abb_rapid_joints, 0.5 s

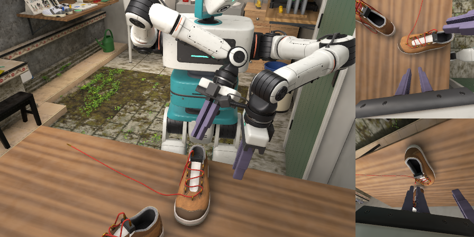R joints 125 -8 -110 101 -84 89 -43, 423 3 189, 49 -35 -80, 59 81 0, 9. L joints 108 27 -106 77 -67 81 137, 539 123 166, 0 -14 -99, -100 0 0, 24. Torso joints 319. Base. Camera 1118 31 695, -83 -11 -54, -14 99 1
T_ROB_R: MoveAbsJ [124.8,-8.2,-109.6,101.0,-83.9,89.4,-42.7], vmax, fine, tool0;
T_ROB_R: g_MoveTo 9.5;
T_ROB_L: MoveAbsJ [108.0,27.1,-106.2,77.2,-67.2,80.6,136.7], vmax, fine, tool0;
T_ROB_L: g_MoveTo 24.5;
Set_torso [319.3];
Set_base [0.0,0.0,0.0];

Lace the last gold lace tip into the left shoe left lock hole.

T_ROB_R: MoveAbsJ [123.9,-2.2,-111.3,92.6,-68.9,98.7,-25.9], vmax, fine, tool0;
T_ROB_R: g_MoveTo 9.7;
